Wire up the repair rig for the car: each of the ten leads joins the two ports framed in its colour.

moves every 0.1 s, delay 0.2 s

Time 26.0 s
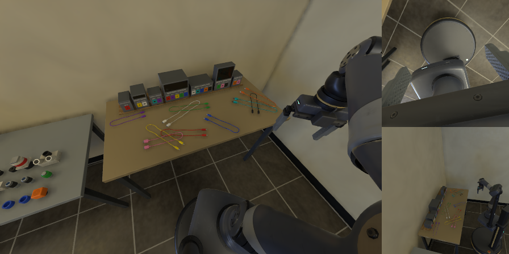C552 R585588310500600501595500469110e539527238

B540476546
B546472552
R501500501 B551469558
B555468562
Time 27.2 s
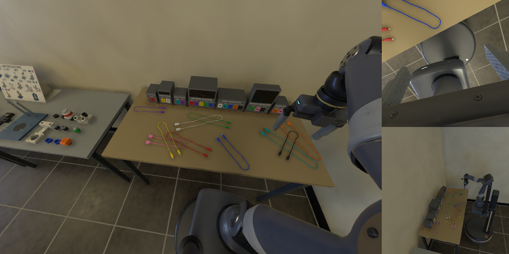C552 R585588310500600501595500469110e540527239

B532480537
B524485528
B516490519
B507495509
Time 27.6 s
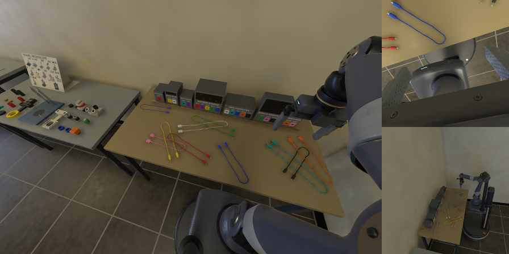C552 R585588310500600501595500469110e539527238

hold
hold
hold
hold
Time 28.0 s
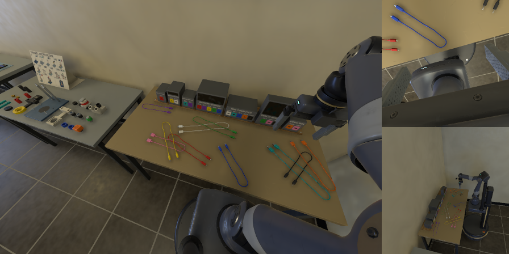C552 R585588310500600501595500469110e540527239

hold
R500502500
R500508500e500508500
R501516500e500517500
R501522500e500522500
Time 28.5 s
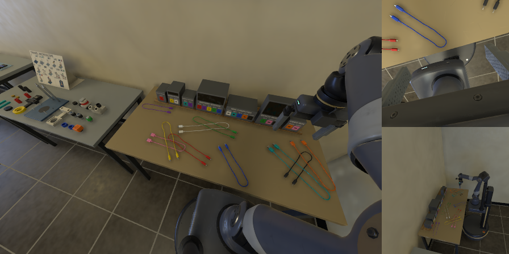C552 R585588310500600501595500469110e540527239

R500526500e500521500
R500524500e500520500
R501519500e500520500
R501520499e500521500
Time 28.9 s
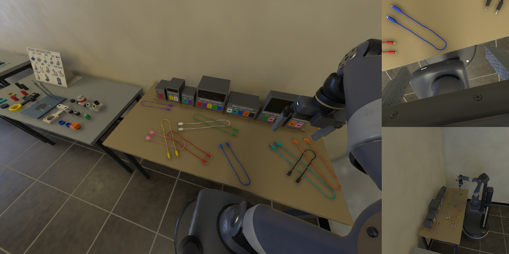C552 R585590310500600501595500469110e540527239

R500520499e500521500
R500520500e500521500
R500520500e500520500
R500520500e500520500
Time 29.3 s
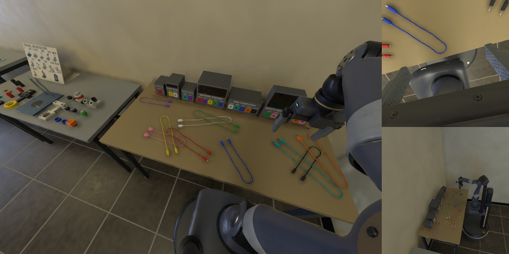C552 R585589310500600501595500469110e540527239

R500518500e500521500
R501512500e500520500
R501505500
hold
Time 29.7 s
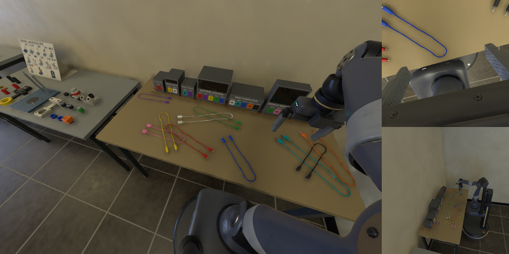C552 R585589310500600501595500469110e540528239

R500500499
hold
hold
R498505507500501500460
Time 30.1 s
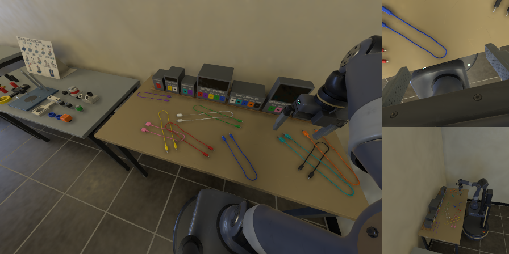C552 R585588310500600501595500469110e540527239

R496511515501503499460
R493518524503510498460
R491523531505517498460
R490526536507524497460
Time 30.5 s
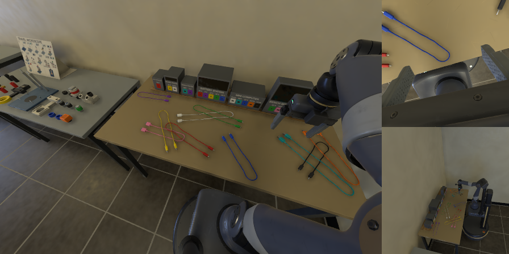C552 R583592316501600502592500462091e542526241

R490527538507528495460
R489526540507530494460
R489524540507530493461
R490522541507531492500
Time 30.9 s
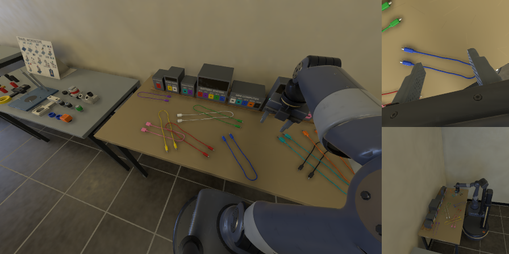C552 R579603332510599509571499429055e546526250

R490520541506530492500
R490518542505530491500
R490516542504530491500
R489514542503530491500
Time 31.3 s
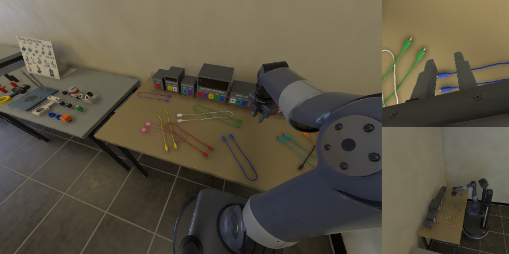C552 R574612350527596508532499405025e548528267

R489513541502530491500
R490516540501531490500
R492521537499530490500
R495529528499526492500
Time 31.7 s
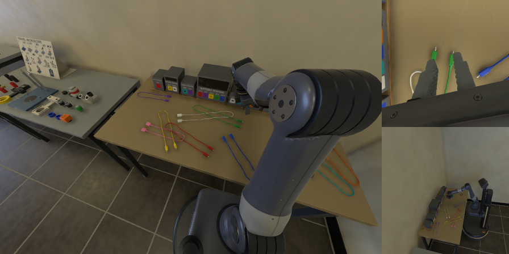C552 R570619368541591494486500401025e545538292

R498534518499521494500
R501529508499513496500
R503523501
R502511498501501500500
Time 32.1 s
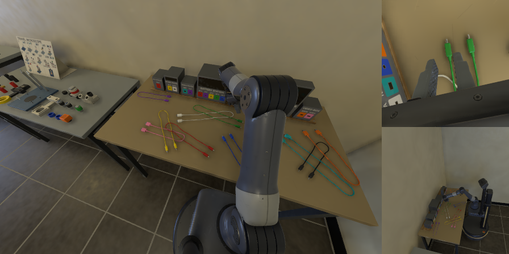C552 R568632377545586477456499410025e544553311

hold
hold
R501499499
hold
hold
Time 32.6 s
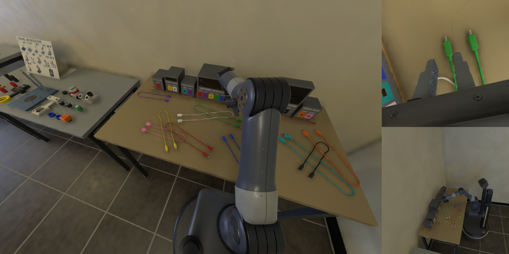C552 R569635377545587478455500411025e544554312

R501499498
R501498498
hold
hold
hold
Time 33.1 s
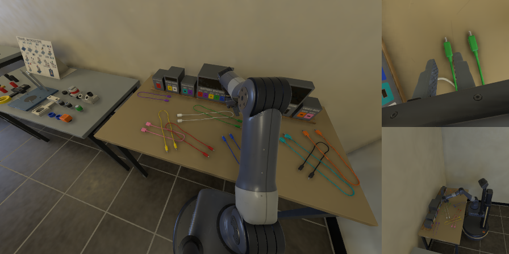C552 R569635377545587478455500411025e544553312

R504506496500501500500
R508512493500502500500
R510515492500503500500
R509515492
R506515494500501501500
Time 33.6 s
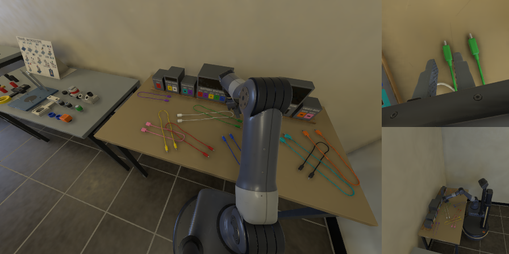C552 R571639375544586476453500412025e545554312

R503514497
R502512498
R501508499
R500504499
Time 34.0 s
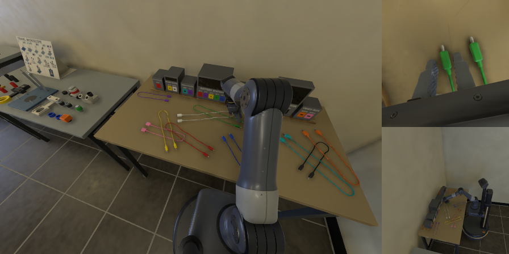C552 R573646374543587476452500412025e546555314

R500501499
hold
R501499499500500500475
hold
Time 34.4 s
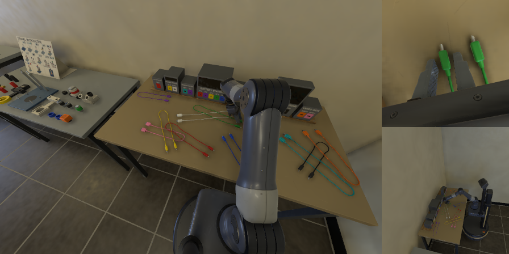C552 R573647374543587476452500412025e546556314

hold
hold
hold
hold
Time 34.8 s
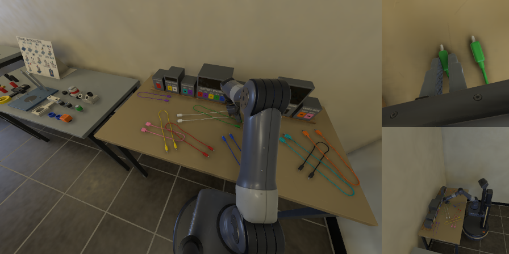C552 R573647374544587476452499412011e546556314

R500498499
R500493499
R500487499
R500480499
R501477499
R501484499
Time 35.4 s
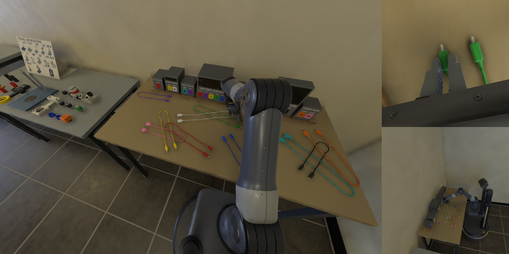C552 R573642374543587476452499412011e546554312

hold
hold
hold
hold
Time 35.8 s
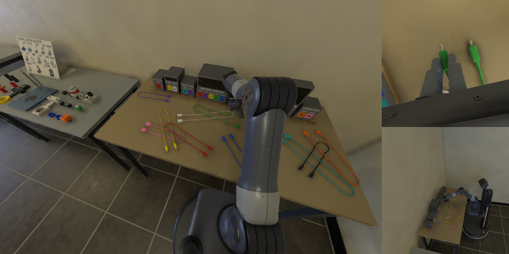C552 R573638374544587476452499412011e546553311

hold
R497491499500498499500
R494482499501494499500
R490469499501487499500
R486459500500480499500
R483451501499474499500
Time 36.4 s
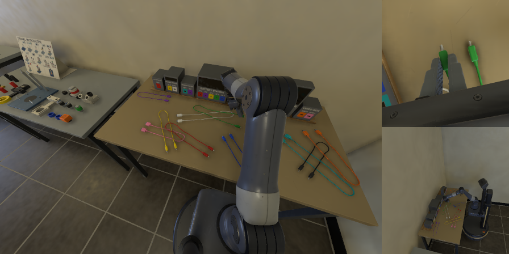C552 R571633374546586479458500409011e544549307

R481447501499471499500
R481445501500470499500
R481444501500469498500
R482444500500469498500
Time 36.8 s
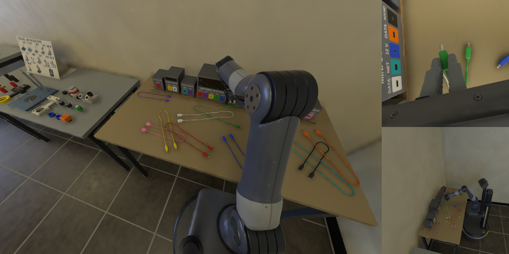C552 R564612375552585498497500400011e541539293

R483445500500469499500
R484444500500469499500
R483442499501469497500
R485440499504472495500
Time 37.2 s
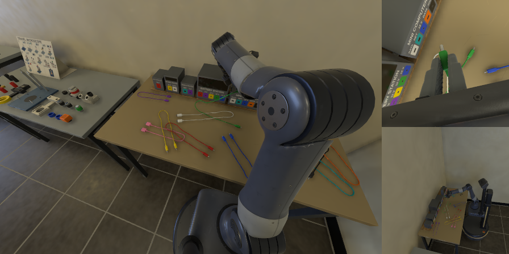C552 R556588375549584523543500410011e540531277

R487440498506475494500
R488438498508478492500
R490438497511480491500
R492437496513481492500
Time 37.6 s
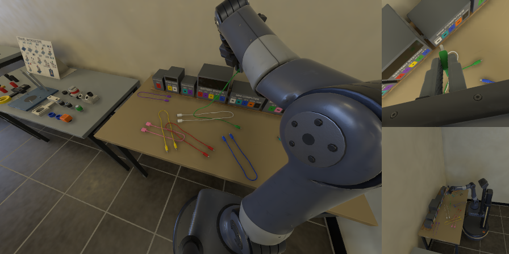C552 R549561375541578547575500434011e542528264

R495436495514482492500
R496435495514482493500
R496436495515482494500
R496436494516482495500
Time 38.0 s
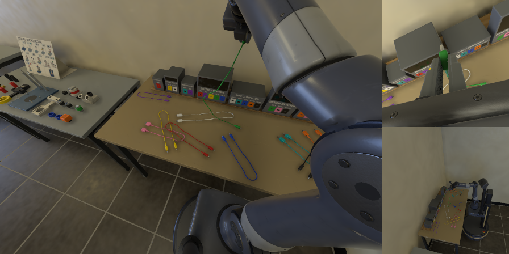C552 R545530373532559574592500461011e544526253

R495437494516483496500
R496435493517485497500
R496434493519487498500
R497434493522490498500
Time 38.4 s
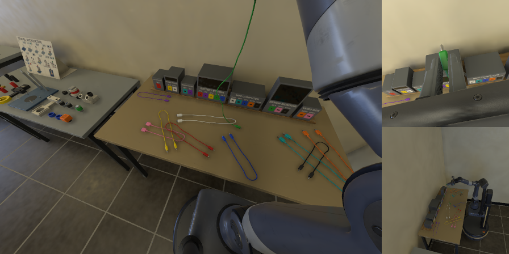C552 R543506370516540590599500483011e545526246

R497434492524493498500
R497432491526494499500
R497433491526495500500
R498440492523496500500
